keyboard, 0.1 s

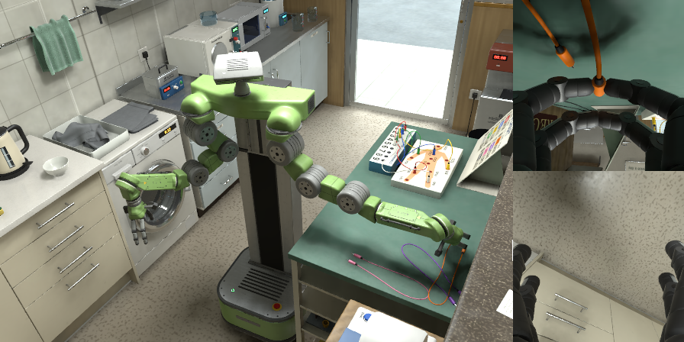R -600 1293 1465, 4 100 0, 2 0 -100, 126, tips 18 -74 147, 18 74 147, -18 74 147, -18 -74 147. L 633 1256 1262, 51 70 51, -71 0 71, 7, tips 18 11 131, 18 -11 130, -18 -5 132, -18 6 131. Base. Camera 2111, -5 57 82, 100 9 0

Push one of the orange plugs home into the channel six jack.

L> x7
